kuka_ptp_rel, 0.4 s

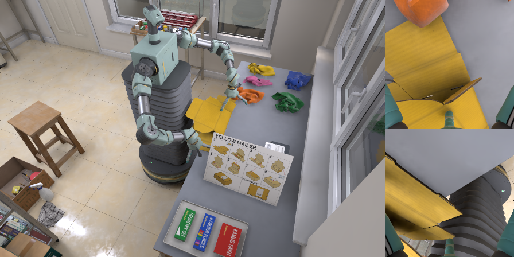R joints 62 60 -103 107 88 -49 -132, 380 -252 731, 5 35 -93, -97 -20 -12, 142, tips 0 -109 127, 95 55 129, -95 55 129. L joints 64 37 -86 98 95 -98 -79, 474 187 782, 3 3 -100, 99 14 3, 142, tips 0 109 127, 95 -55 129, -95 -57 128. Torso joints 384. Base. Camera 752 -1170 2036, -27 61 -75, 93 37 -3

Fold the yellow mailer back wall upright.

L: SET_middle({middle_x -0.5, middle_y 1.5, middle_z 0.5})
